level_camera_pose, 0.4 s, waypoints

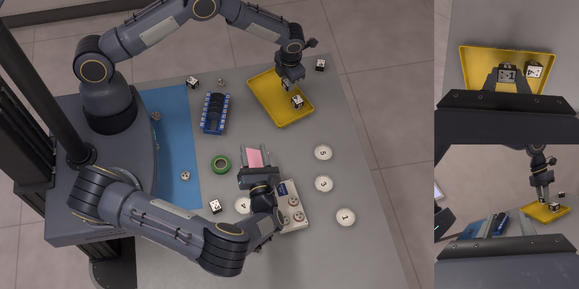R 20 1175 631, -14 -1 99, 96 25 14, 48. L 149 1265 924, 1 100 1, 47 0 -88, 34. Base. Camera 1326, -6 87 48, 100 7 0
R505794408486499599596525514048 L537816481501600501547500412034 B500500500

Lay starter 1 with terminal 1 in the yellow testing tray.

L537823481501600501547500412018
